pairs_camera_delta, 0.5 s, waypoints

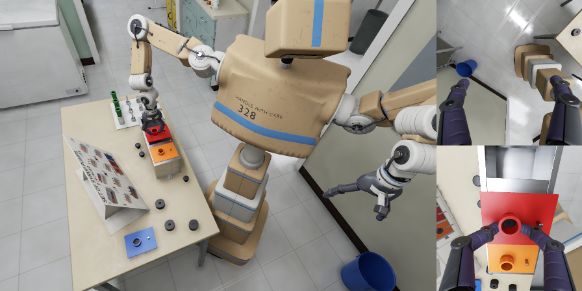R -328 -72 1197, -10 61 78, 91 -26 33, 27, tips 0 -21 146, 0 22 146. L 382 170 655, -10 62 78, -91 -38 19, 126, tips 0 75 146, 0 -74 147. Base. Camera 1093, 10 -62 -78

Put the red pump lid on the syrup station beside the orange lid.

R: position x=-1 y=+14 z=+12 rotation rx=+2.1 ry=-0.2 rz=-0.2 grip=-15 thumb thumb_x=+0 thumb_y=+15 thumb_z=-5 index index_x=+0 index_y=-22 index_z=-8 | L: position x=+0 y=+0 z=+0 | base forward=+0 left=+0 turn_left=+0.0
